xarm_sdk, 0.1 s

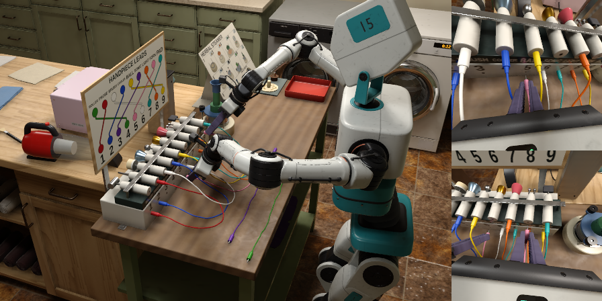R 606 -89 140, 58 7 -81, -11 -98 -16, 11. L 626 86 51, 52 -32 -79, -11 -94 31, 11. Base. Camera 140 1474 1119, 21 -81 -55, -97 -25 0
right.set_servo_cartesian([605.7, -89.3, 139.5, -169.1, -34.2, -12.3])
right.set_gripper_position(72)
left.set_servo_cartesian([625.9, 86.0, 51.0, 158.6, -31.7, 5.2])
left.set_gripper_position(72)
base.move(0.0, 0.0, 0.0)

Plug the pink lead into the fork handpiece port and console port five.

right.set_servo_cartesian([606.6, -89.5, 139.7, -169.1, -34.2, -12.6])
right.set_gripper_position(0)
left.set_servo_cartesian([627.5, 85.5, 51.1, 158.6, -31.7, 5.5])
left.set_gripper_position(0)
base.move(0.1, 0.0, 0.0)
